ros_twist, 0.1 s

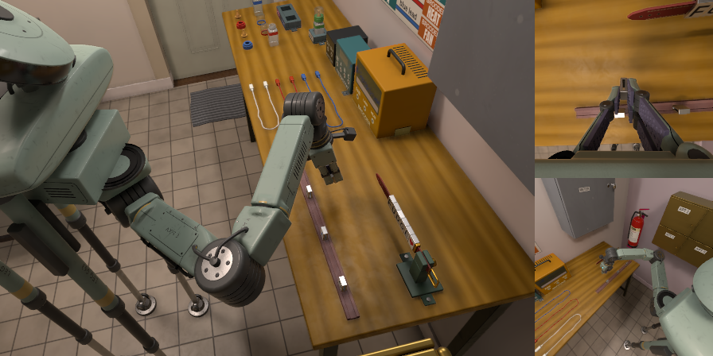R 685 152 935, 26 12 -96, 21 -97 -7, 10. Base. Camera 657 -500 1662, -14 65 -75, 99 11 -9

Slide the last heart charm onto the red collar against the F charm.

twist: {linear: {x: 0.053, y: 0.056, z: -0.006}, angular: {x: -0.98, y: -0.09, z: 1.57}}
gripper: {position: 0.000}
cmd_vel: {linear: {x: 0.000, y: 0.000}, angular: {z: 0.00}}
